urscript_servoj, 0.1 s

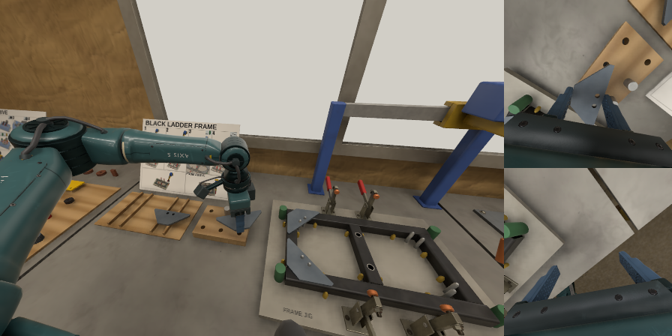R joints 103 126 -99 129 -95 96 -147, 192 -496 73, 1 0 -100, -50 -87 0, 110. L joints 101 35 -103 107 -83 82 5, 426 116 83, -1 0 -100, 91 41 -1, 55. Torso joints 376. Base. Camera 117 17 463, 83 16 -54, 19 -98 0
servoj([1.8008, 2.1904, -1.7202, 2.2441, -1.6538, 1.6729, -2.5627]) # right
rq_move(0) # right
servoj([1.7625, 0.6038, -1.7957, 1.8688, -1.4460, 1.4226, 0.0842]) # left
rq_move(128) # left
set_torso([0.376])
set_base([0.000, 0.000, 0.0000])

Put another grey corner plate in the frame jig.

servoj([1.8009, 2.1909, -1.7213, 2.2429, -1.6539, 1.6717, -2.5642]) # right
servoj([1.7649, 0.4721, -1.7658, 1.8645, -1.4259, 1.4208, 0.2885]) # left
rq_move(153) # left
